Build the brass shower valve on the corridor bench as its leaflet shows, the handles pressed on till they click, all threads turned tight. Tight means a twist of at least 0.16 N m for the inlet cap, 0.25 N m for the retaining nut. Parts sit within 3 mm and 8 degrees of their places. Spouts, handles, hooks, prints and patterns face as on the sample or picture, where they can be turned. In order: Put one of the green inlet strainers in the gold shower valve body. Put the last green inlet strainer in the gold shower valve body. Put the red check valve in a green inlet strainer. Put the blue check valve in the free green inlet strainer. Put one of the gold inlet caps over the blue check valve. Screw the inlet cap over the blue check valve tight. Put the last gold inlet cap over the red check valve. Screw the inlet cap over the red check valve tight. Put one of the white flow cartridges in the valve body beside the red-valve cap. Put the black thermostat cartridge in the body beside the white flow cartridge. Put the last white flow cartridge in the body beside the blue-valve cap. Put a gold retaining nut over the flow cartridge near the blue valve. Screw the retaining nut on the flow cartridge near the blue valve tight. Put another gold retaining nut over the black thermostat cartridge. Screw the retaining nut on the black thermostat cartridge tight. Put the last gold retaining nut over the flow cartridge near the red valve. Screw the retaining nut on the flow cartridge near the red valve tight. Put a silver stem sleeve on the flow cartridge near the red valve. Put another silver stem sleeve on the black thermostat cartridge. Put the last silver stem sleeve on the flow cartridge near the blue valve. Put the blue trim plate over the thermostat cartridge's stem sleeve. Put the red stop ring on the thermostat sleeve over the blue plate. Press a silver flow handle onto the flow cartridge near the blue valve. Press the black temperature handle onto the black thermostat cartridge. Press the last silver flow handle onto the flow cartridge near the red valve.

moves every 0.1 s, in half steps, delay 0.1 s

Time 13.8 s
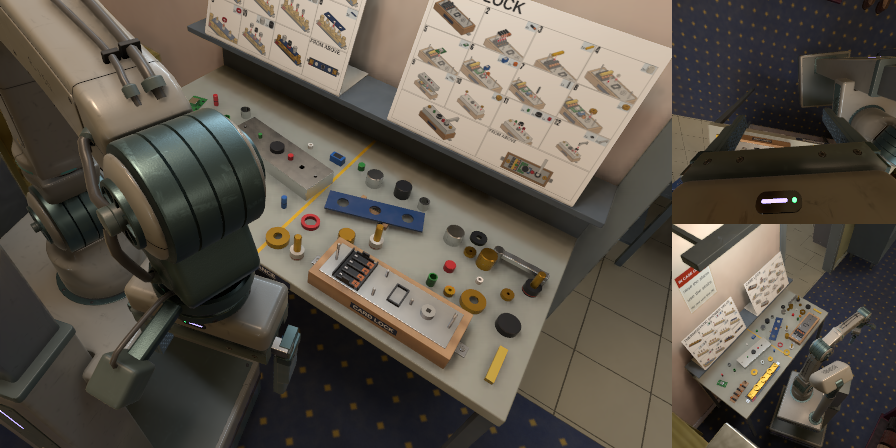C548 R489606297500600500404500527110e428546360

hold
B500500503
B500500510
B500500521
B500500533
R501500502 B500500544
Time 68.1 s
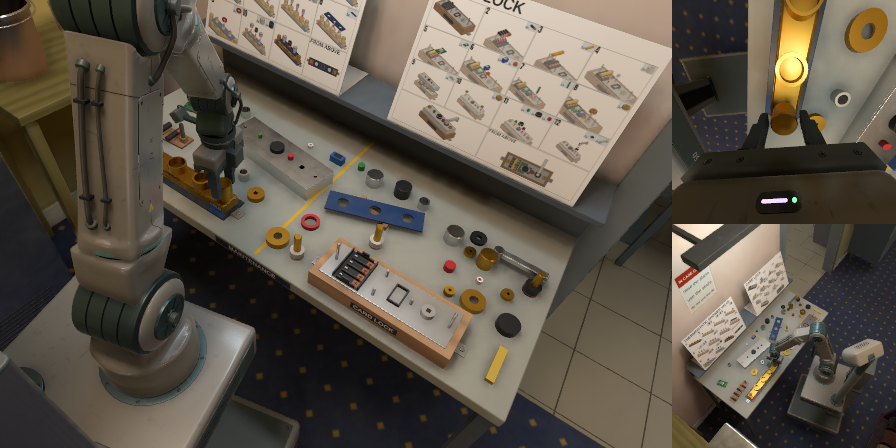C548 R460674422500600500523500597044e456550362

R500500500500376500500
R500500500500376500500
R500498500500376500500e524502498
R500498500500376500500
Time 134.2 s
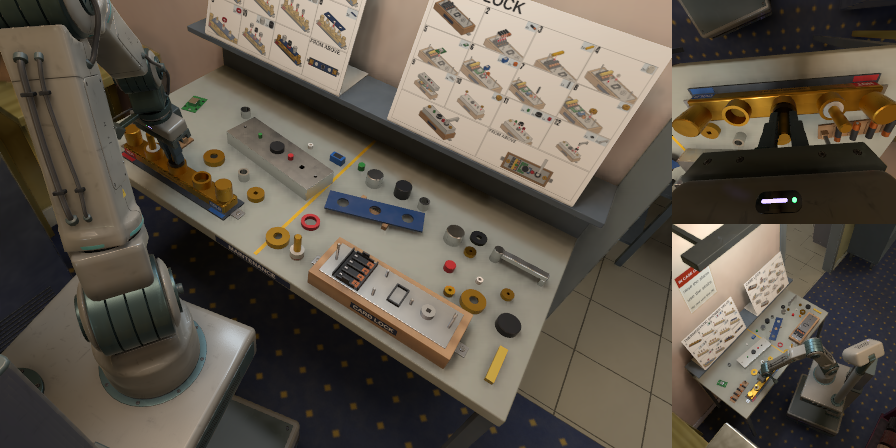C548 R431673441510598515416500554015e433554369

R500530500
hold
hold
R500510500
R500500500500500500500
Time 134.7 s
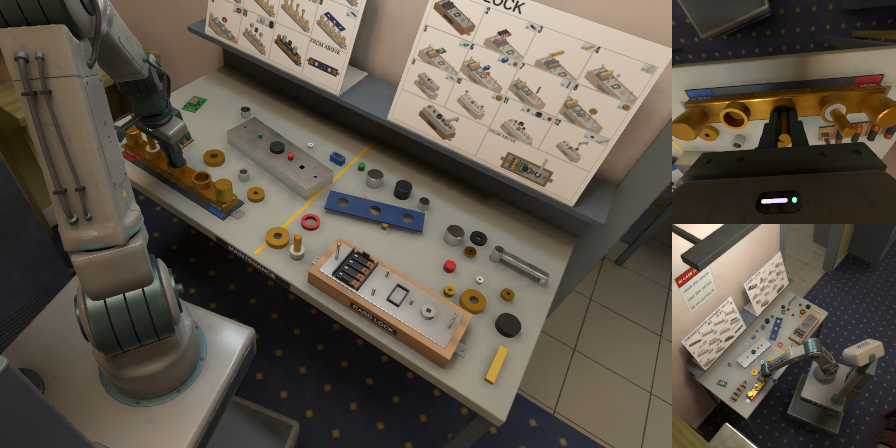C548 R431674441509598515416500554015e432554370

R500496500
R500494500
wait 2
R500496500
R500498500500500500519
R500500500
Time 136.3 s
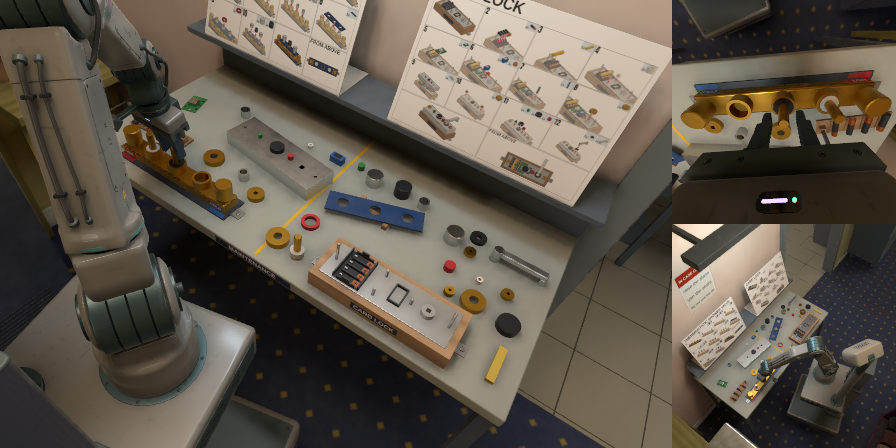C548 R431666441509598515416500554034e434552366

R573450451495500503500
R597474435493500504500
R601490431493500504500
R600498429493500504500
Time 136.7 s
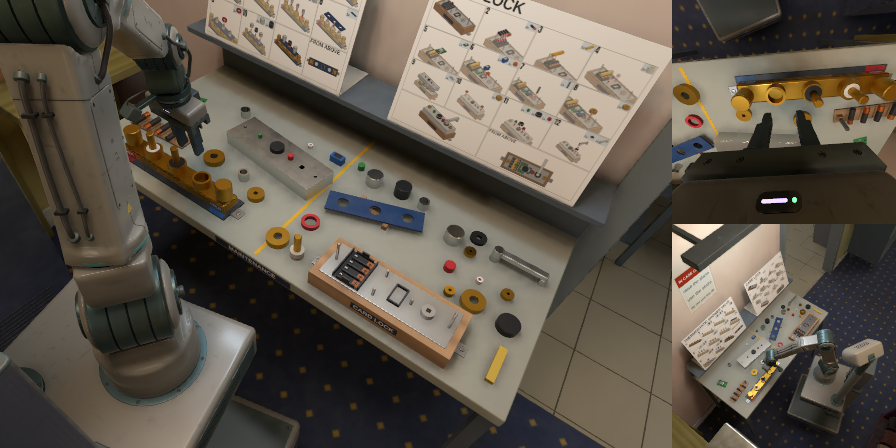C548 R446656431507599512415500553034e443548354

R603500430493500504500
R603500430493500504500
R601500431493500504500
R600500429493500504500
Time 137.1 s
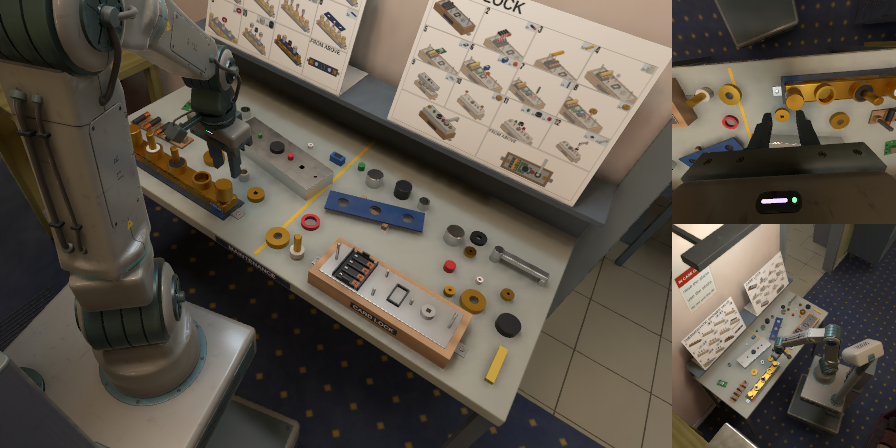C548 R467656416504600507415500553034e450546344

R602502428492500502500
R603502430494502501500
R601506431494502501500
R592522436493500504500
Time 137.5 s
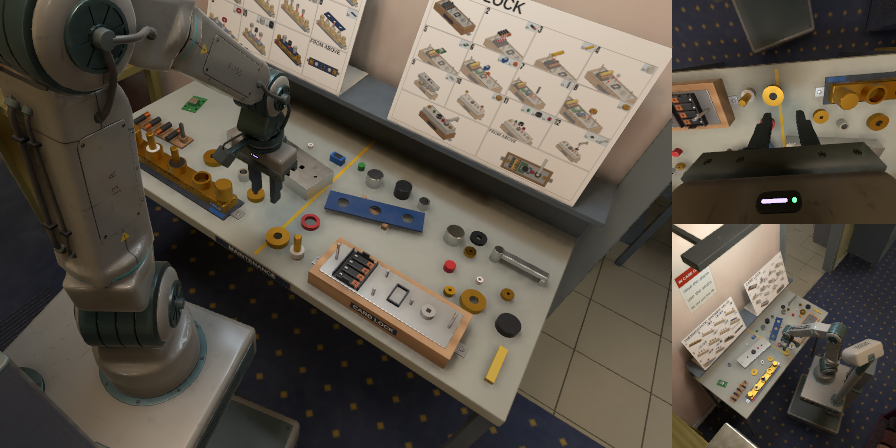C548 R488656402502600503416500554034e453545338

R579540445
R552550467496500500500
R524546485
R505530497
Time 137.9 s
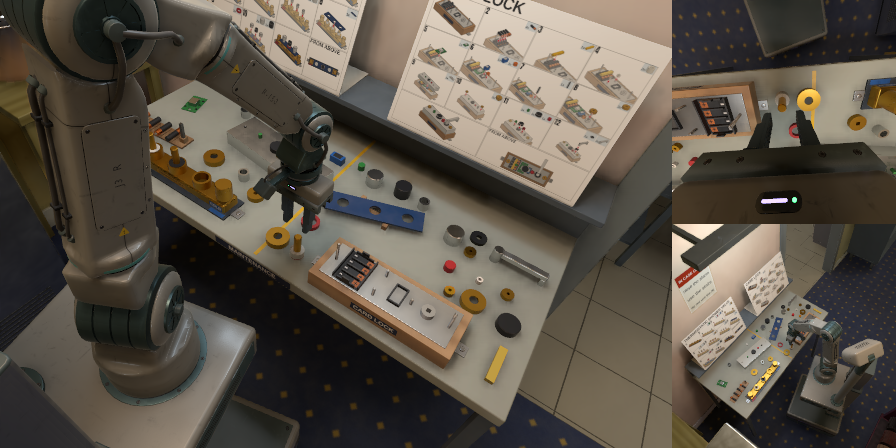C548 R502664392500600500416500554034e456546345

hold
R500502500500500500500
hold
hold
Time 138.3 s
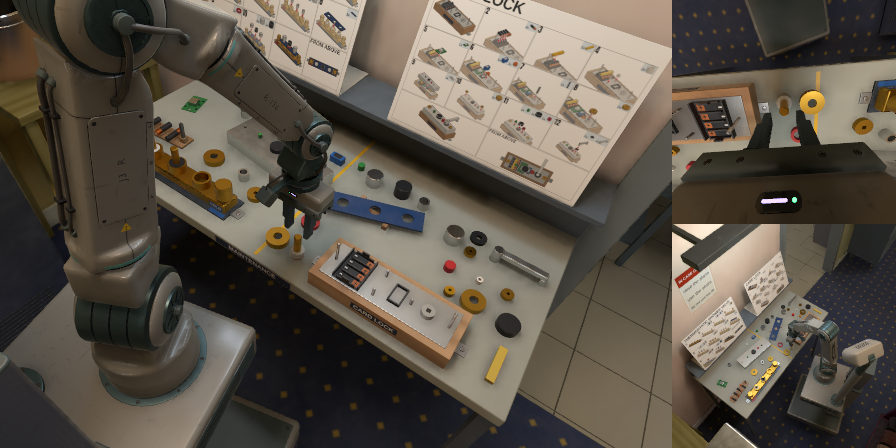C548 R502667392500600500416500554034e456547349

hold
R500508500
R500518500e497504524
R500532500
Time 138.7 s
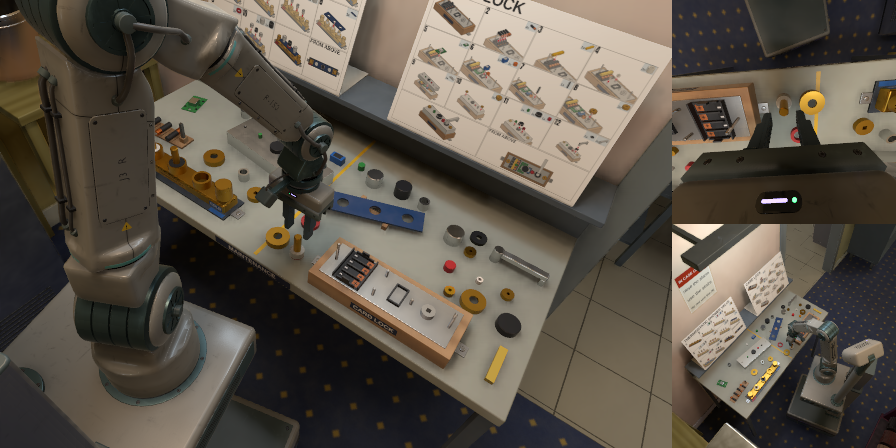C548 R502668392500600500416500554034e456547350

R500542500
R500550500
R502548499
R500538500
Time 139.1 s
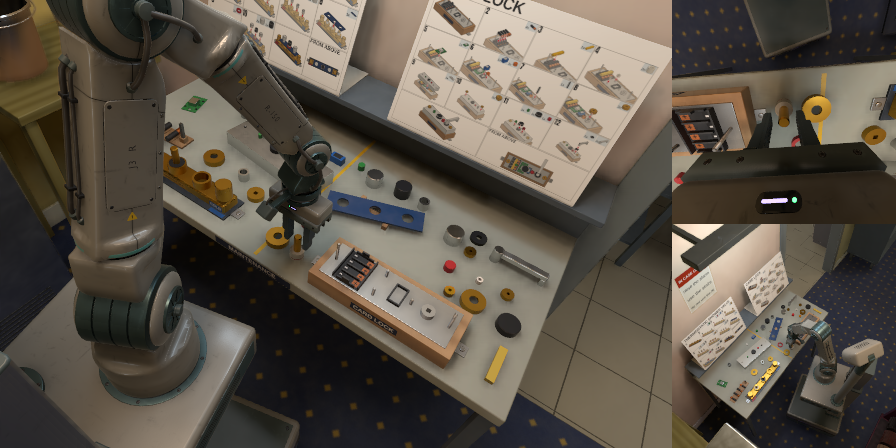C548 R502677392500600499416500554034e457549359

R500524500
R500512500
hold
hold
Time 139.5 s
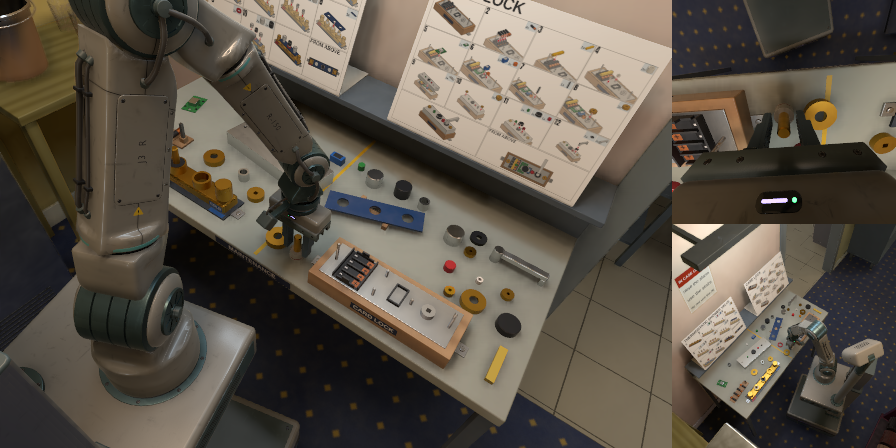C548 R502682392500600499416500554034e459551364

R500500500500500500466
hold
hold
hold
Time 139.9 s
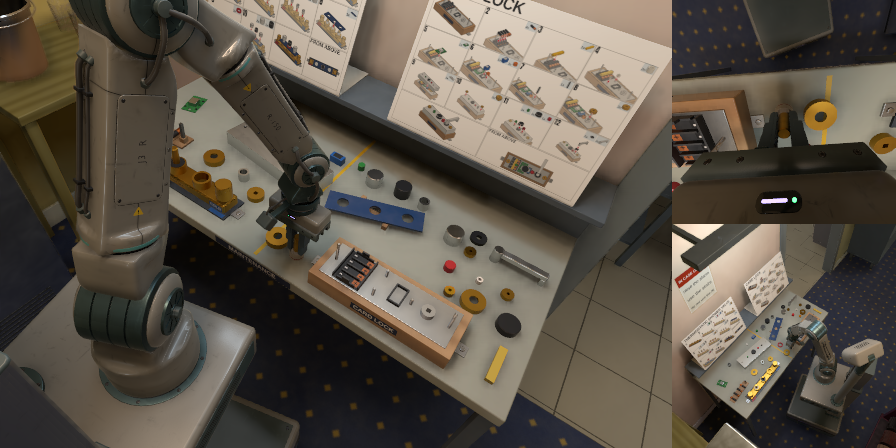C548 R502682392500600499416500554015e459551364

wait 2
R500486500
R500468500
R496436502
R492412507
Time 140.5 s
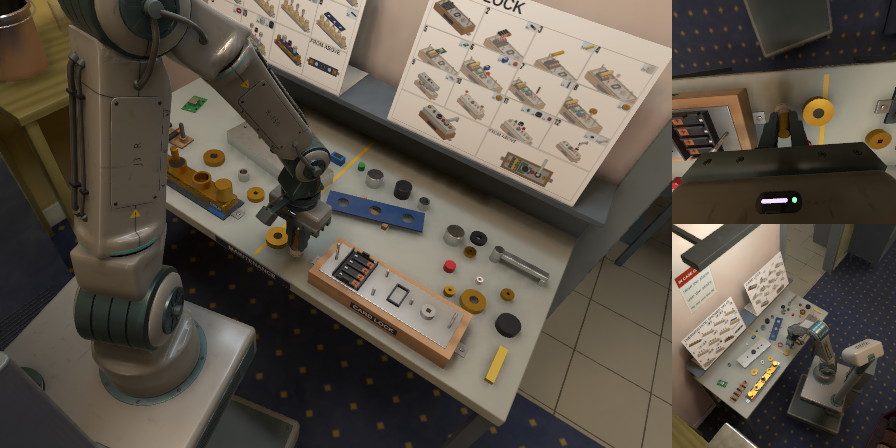C548 R502677392500600500416500554015e458550362

R476396515
R459398529
R432422547
R413452562
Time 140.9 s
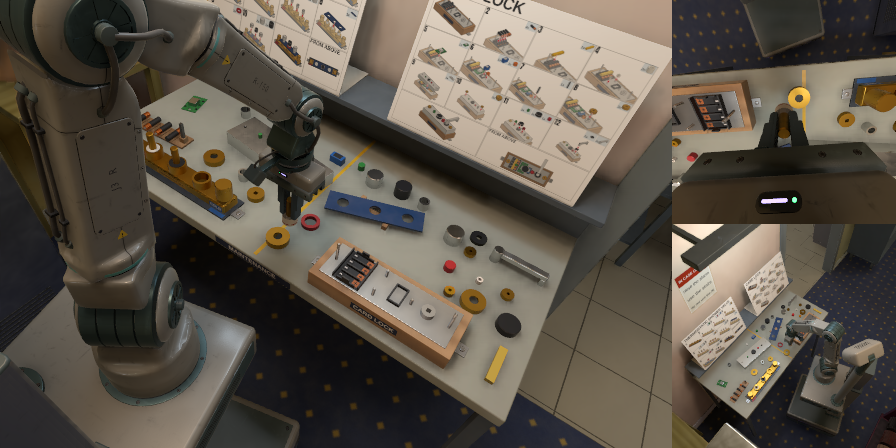C548 R496657397500600500416500554015e454545342

R400480571
R395494574
R395500574
R395502574
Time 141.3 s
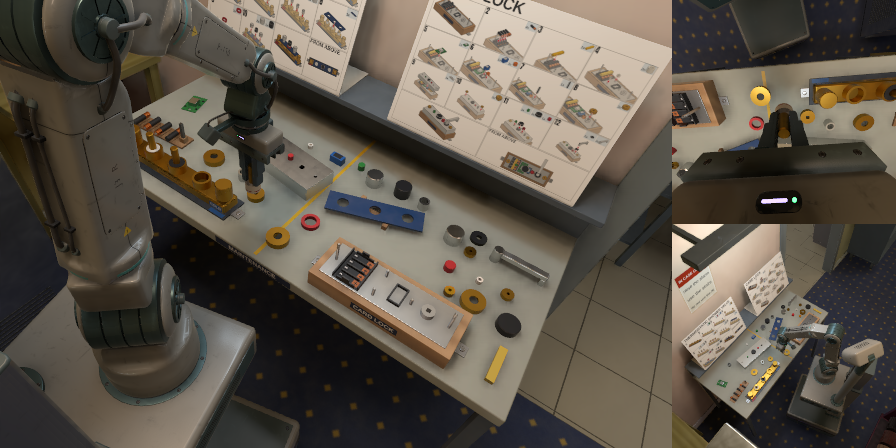C548 R475653411501600499416501554015e452545341

R395506574
R398514572
R411538563
R431560549
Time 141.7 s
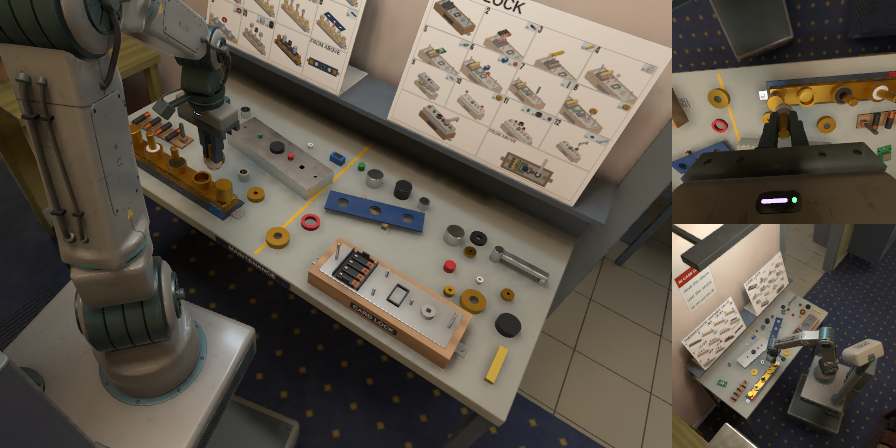C548 R454655426501600499416501554015e446547352

R461566528
R483554511
R498532501e487508523
R502512499e491504509
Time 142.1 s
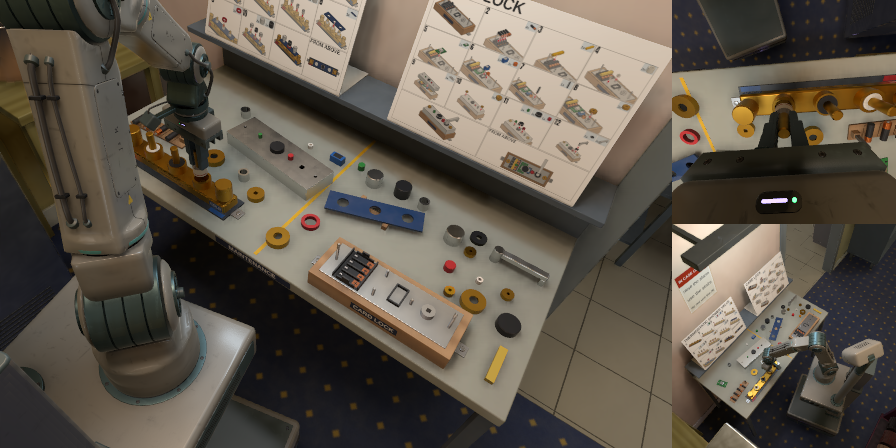C548 R447667431500600499416501554015e441551364

hold
R502500499
hold
hold
R500506500
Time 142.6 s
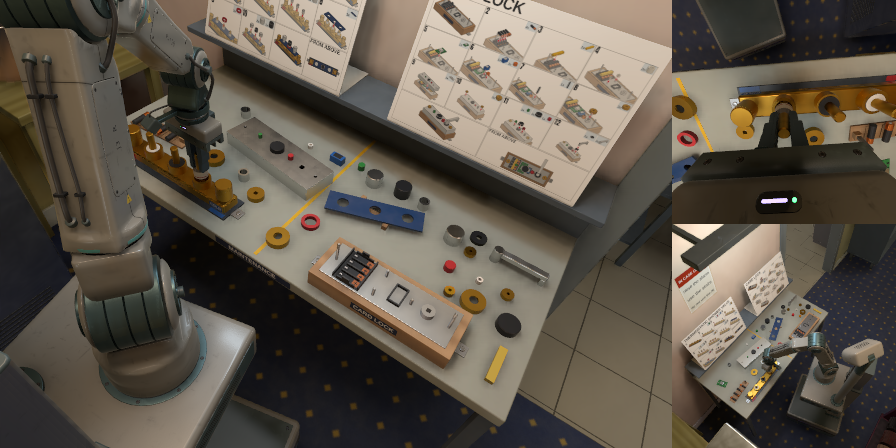C548 R447668431500600499416500554015e440551365

R502512499
R502518499
R499518498
R500518500
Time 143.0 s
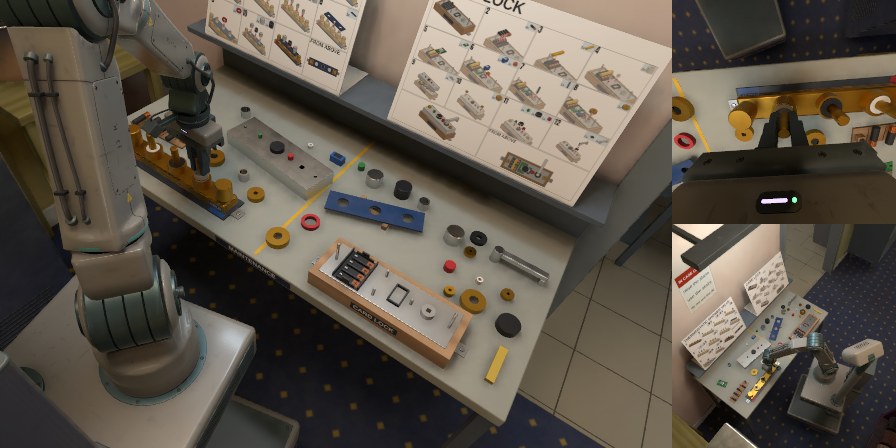C548 R447670431500600499416500554015e440552366

R500522500
R500528500
R500530500
R500530500
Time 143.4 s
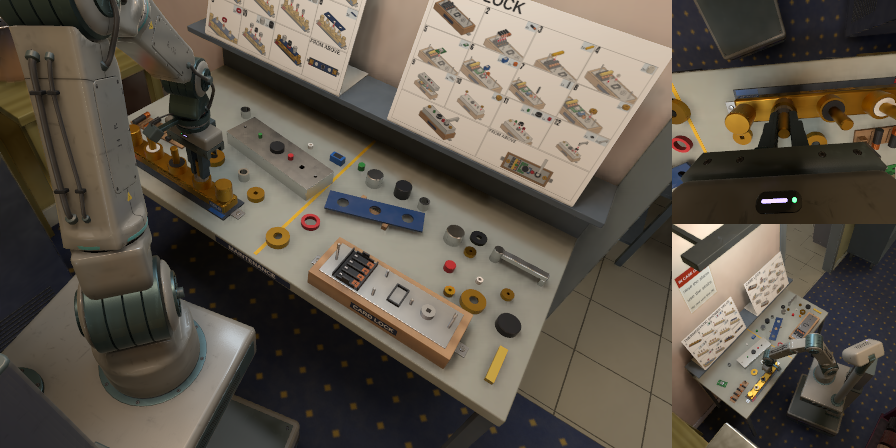C548 R447673431500600500416500554015e439552368

R500528500
R500524500
hold
hold
R500510500
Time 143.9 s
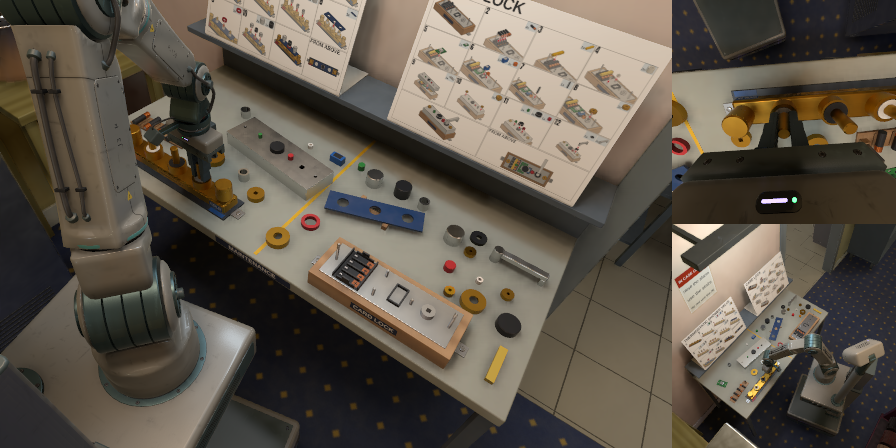C548 R447674431500600500416500554015e439553370

R500500500500500500500
R500496500
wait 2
R500498500
R500500500500500500519
hold
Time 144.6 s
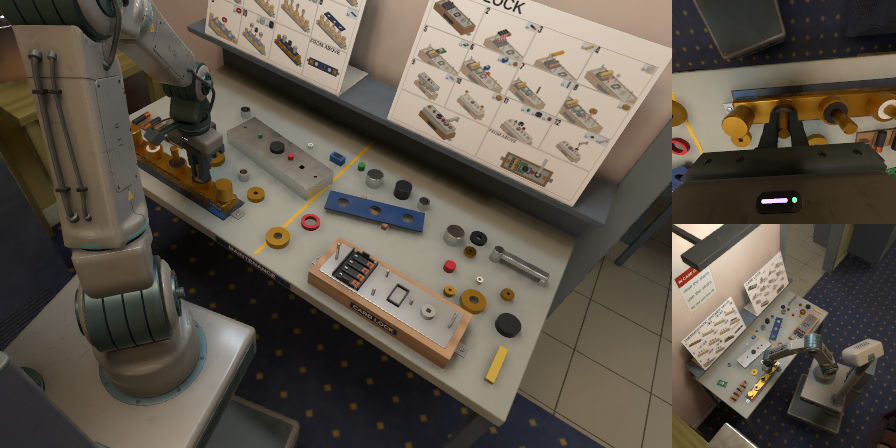C548 R447674431500600500416500554015e439553369

hold
hold
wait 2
R500488500
R500470500
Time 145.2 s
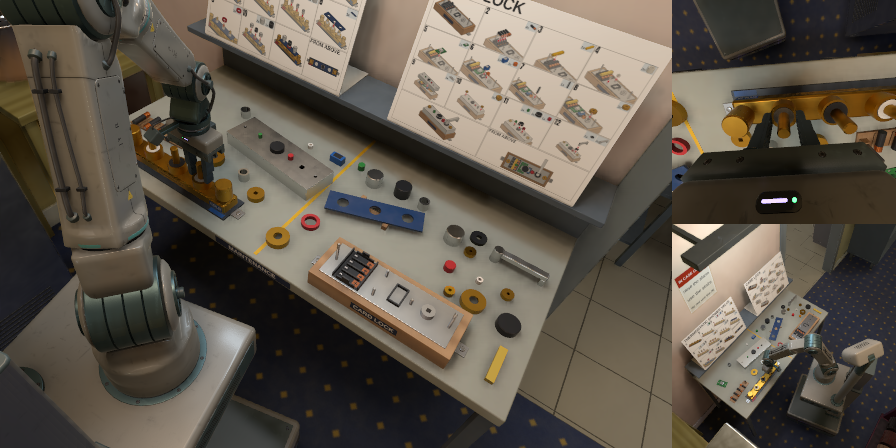C548 R447674431500600500416500554034e439553369

R500442500
R507422496500496500507
R535426476500476500500
R569446455500454500513
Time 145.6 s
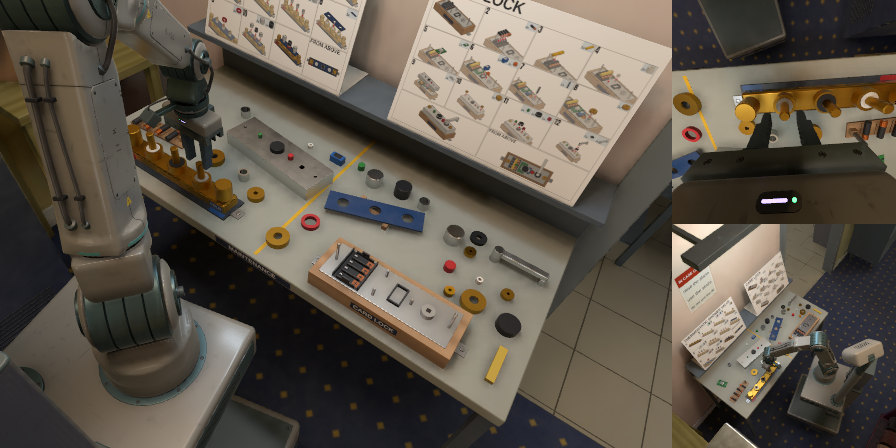C548 R448662430500600500414500551041e441550362

R594472439500440500500
R600490433500434500507
R601498431499430498500
R601502431499430498508
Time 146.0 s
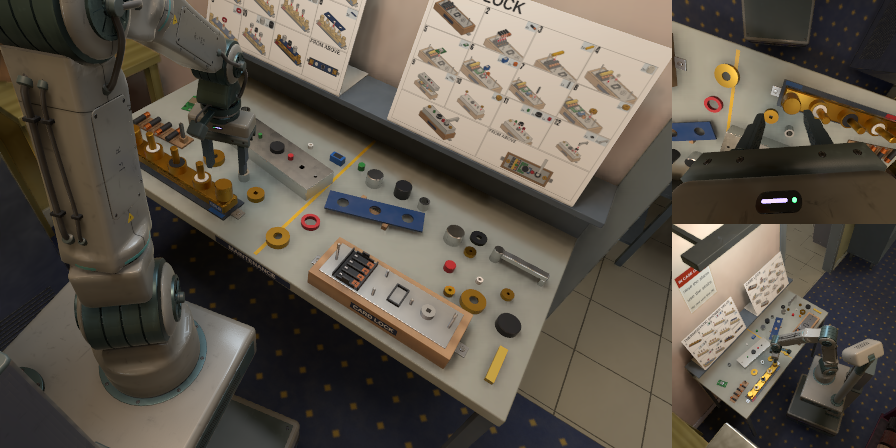C548 R466656418500600500401500511055e449546350

R600514433499430498500
R594530439500434500500
R574556452497448499500
R551576468499464498500
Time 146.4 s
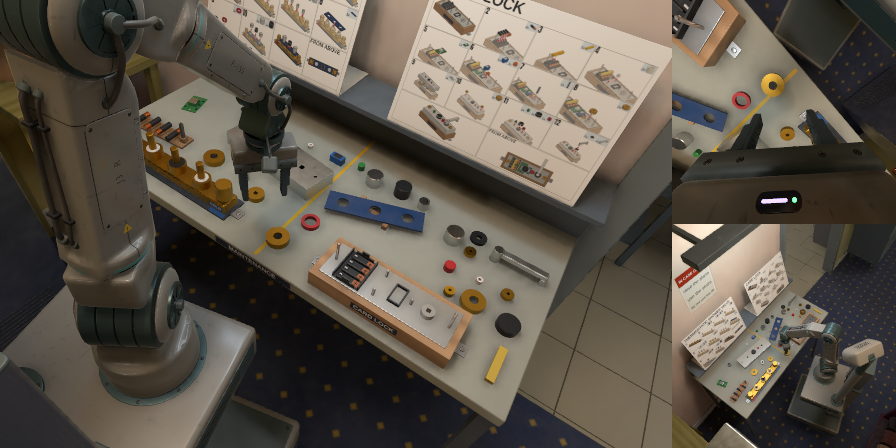C548 R486660405499600500406499465063e453546345

R525574484499482498500
R510556492500492500503
R501532497500498500500
R500512500
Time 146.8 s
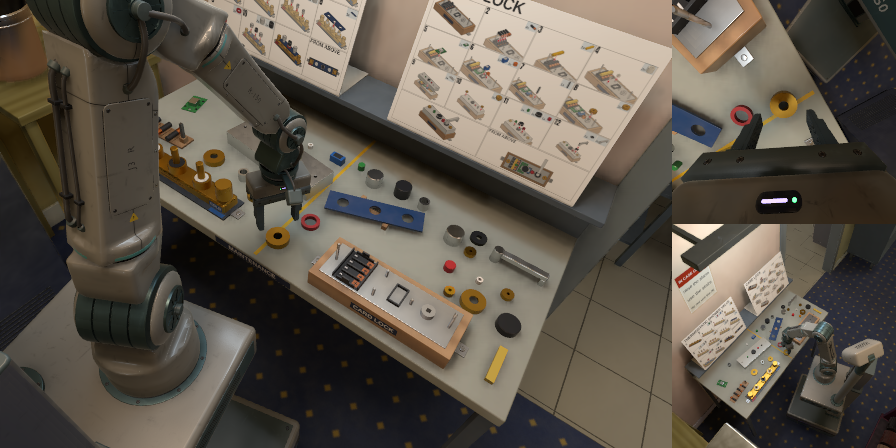C548 R491674401499600500412499453066e455548356

R501502502
hold
hold
hold
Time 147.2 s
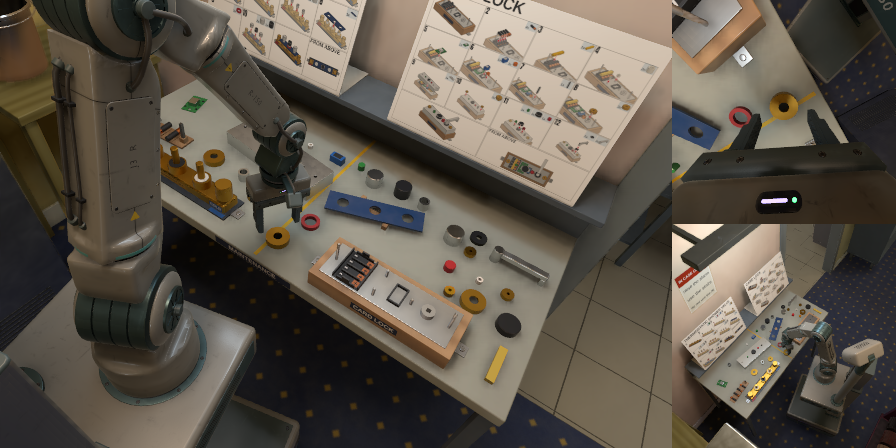C548 R491675401500600500411499454066e456548358

hold
R500506500
R500514500
R502526499e499510528
R502536499
R500542500
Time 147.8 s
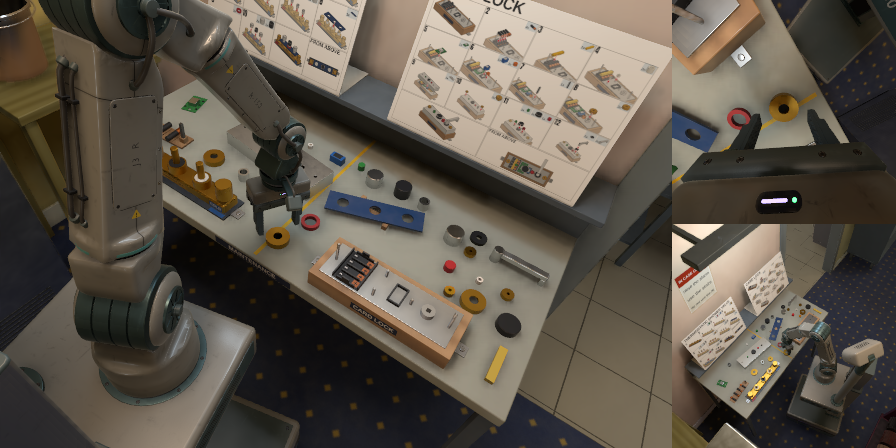C548 R491677401500600500411499454066e456549361

R499540498
R499530498
R500520500
hold
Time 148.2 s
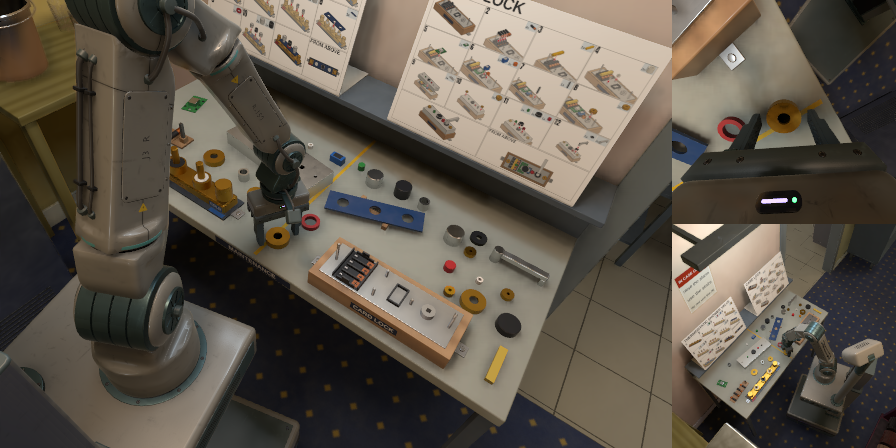C548 R491685401499600499411499454066e458552368

hold
hold
R500500500500500500460
R500500500500500500460
